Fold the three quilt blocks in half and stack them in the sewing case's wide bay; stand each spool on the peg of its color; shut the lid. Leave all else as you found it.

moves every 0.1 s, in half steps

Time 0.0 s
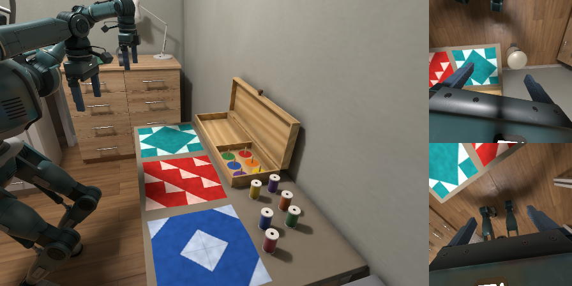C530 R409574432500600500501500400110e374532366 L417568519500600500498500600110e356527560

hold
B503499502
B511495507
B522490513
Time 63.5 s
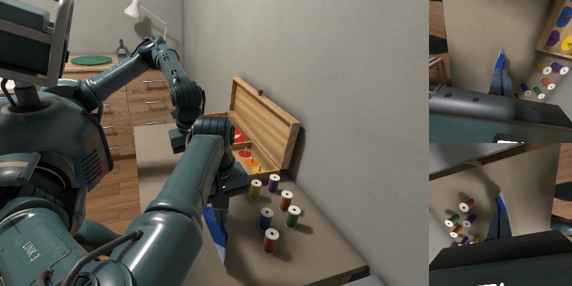C530 R510603346513599504406513469002e484554272 L495604391513599504594487531002e457540456

R501498504
hold
hold
hold
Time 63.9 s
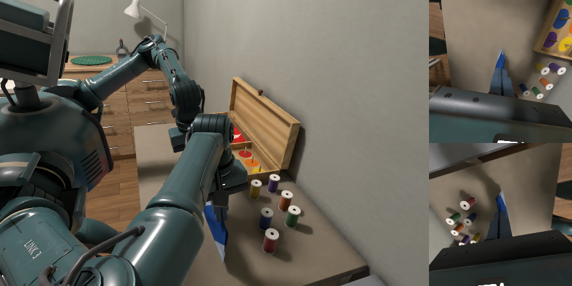C530 R510603347513599505406514469002e484554272 L495604392513599505594486531002e456539456

hold
hold
B500503500
B500509500
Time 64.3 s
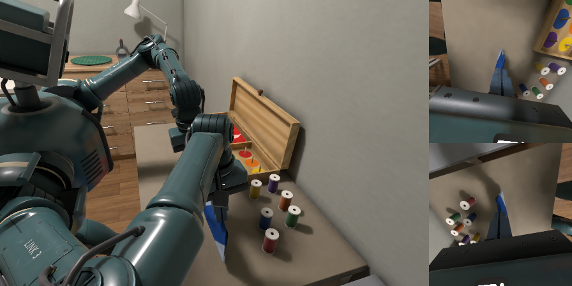C530 R510603347513599505406514469002e484554272 L495604392513599505594486531002e456539457

B501514500
B501519501
B501523501
B501526501
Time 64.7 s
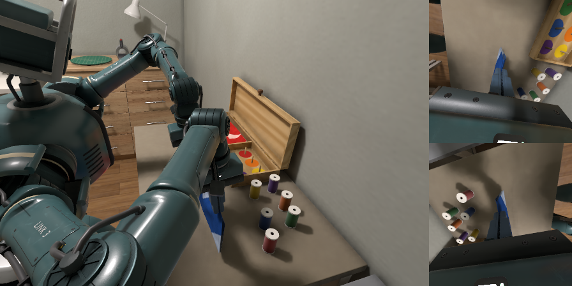C530 R509603355513599505406514469002e482554280 L493604399513599505594486531002e454539464

L500500502 B501529500
B501532500
B501535501
B501537501
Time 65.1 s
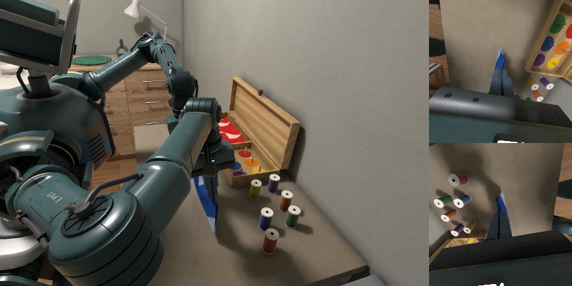C530 R505603368513599505406514469002e479554293 L490604413513599505594486531002e451539477

B502538501
B502537501
B502537501
B501536501
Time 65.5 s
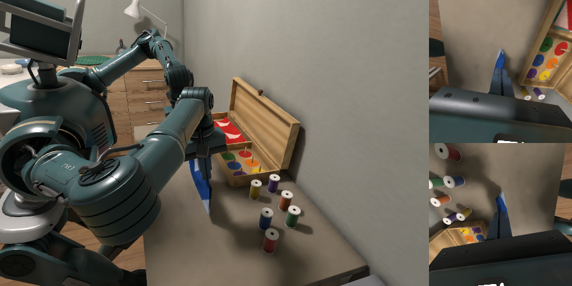C530 R501603382513599504406514468002e475554309 L486604427513599505594486532002e446539493

B501535501
B501533501
B501530500
B501526500
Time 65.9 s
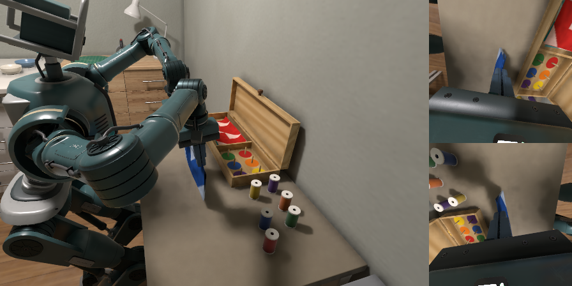C530 R497603398513599504406514468002e471554323 L481604443513599505594486532002e442539507

B501523500
B501519501
B501514501
B500509500
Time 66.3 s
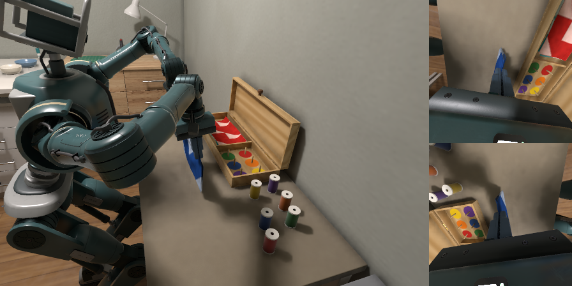C530 R495603406513599504406514468002e469554331 L479604451513599505594486532002e440539515

hold
hold
hold
hold
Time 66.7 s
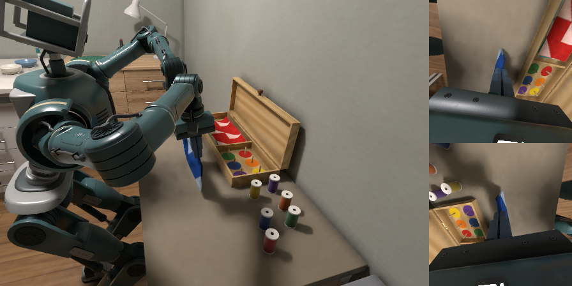C530 R494603407513599505406514468002e469554332 L479604452513599505594486532002e439539516

hold
hold
hold
hold
R499500516500500498500 L499500516500500498500
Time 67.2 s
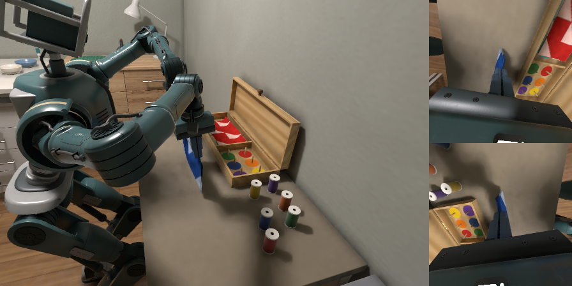C530 R494603407513599505406514468002e469554332 L479604452513599505594486532002e439539516

R498500532501500496500 L498500532501500496500
R496500546501500496500 L498502546501500496500
R494502554503500494500 L496502554503500496500
R495502562503500494500 L495502560503500494500
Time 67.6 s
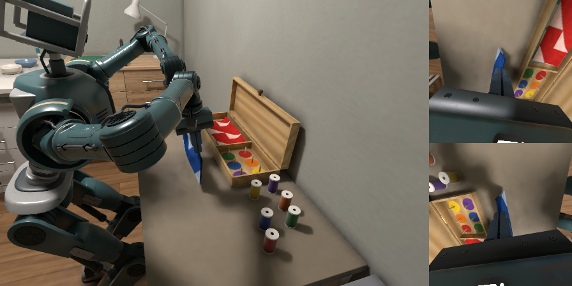C530 R494603414515599505407516468002e473551339 L478604459515599505593484532002e436540524

R494500568503500494500 L494500566503500492500e462498552
R495500574503500492500e523474565 L493500574503500492500e458500555
R494502576503500492500e520474569 L494500576503500492500e455504559
R494502580503500492500 L496500579503500492500e453510559
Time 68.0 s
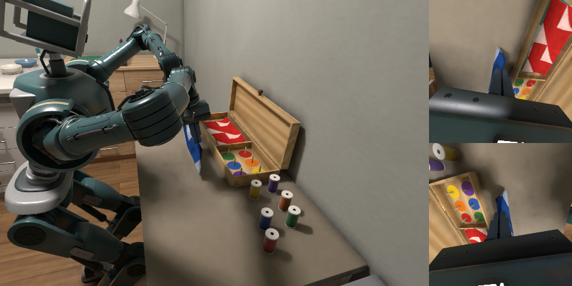C530 R492604431521598507408522469002e478546353 L477604476521597507592477531002e427541536

R494502580503500492500 L496502581503500492500e449514558
R496500581504500491500 L495502582503500492500e445516555
R496500581504500491500 L496500581503500492500e444518553
R496502579503500492500 L498500579503500492500e445520547
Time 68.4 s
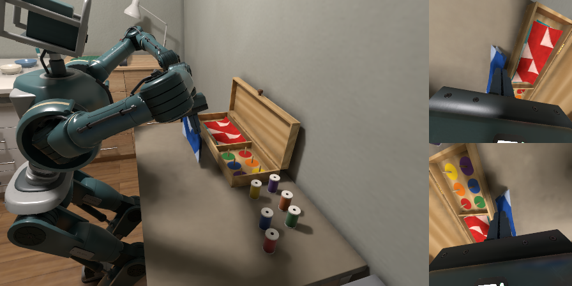C530 R491604449527596509409528469002e481543369 L476605494527596509591472531002e416544548

R498502577503500492500 L499502575503500492500e446520543
R499502571503500492500 L501502571503500494500e451520536
R501502565503500492500 L502502565503500494500e456520531
R504502558503500492500 L504502558501500494500e461520525
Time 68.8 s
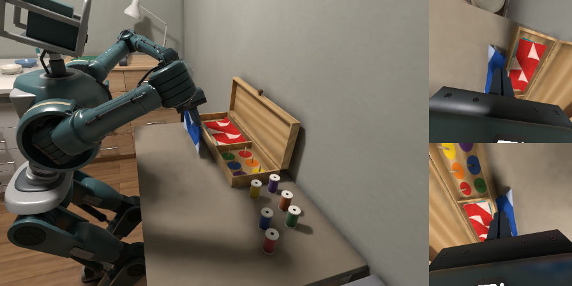C530 R491604464532594510411533470002e481542384 L476605509531594511590467530002e405549556

R507502550 L505502550501500494500
R512502537501500496500 L512504537503500494500
R518504526501500496500 L519504528
R521506520503500496500 L523504520500500498500
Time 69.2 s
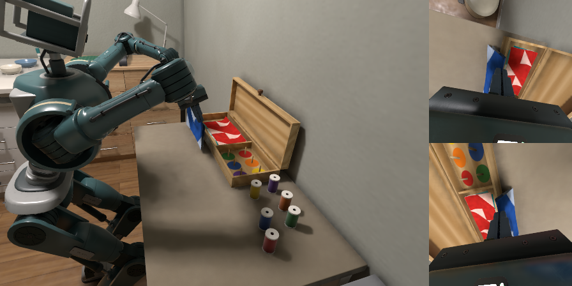C530 R494605473535593511412536471002e481543393 L478606518535593512588464529002e401552558

R523508518 L525506517500500498500
R530508514500500498500 L530508514
R537508511 L534508512
R538510513 L538508513
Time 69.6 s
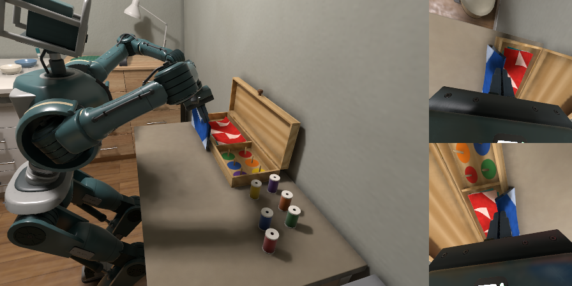C530 R500607476536593512412537471002e482545395 L485608521535593512588463529002e404553558

R538510513 L538510513500500498500
R538510513 L539510511e522498490
R539512511 L539510511
R535514510 L535512510
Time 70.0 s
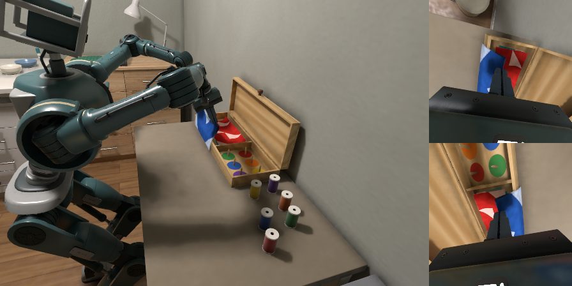C530 R508609479536593512412537471002e483549398 L493610524536593512588462529002e409553556

R531516510 L531516510
R529516509 L529518509
R527518509 L527520509
R527520509 L527518509
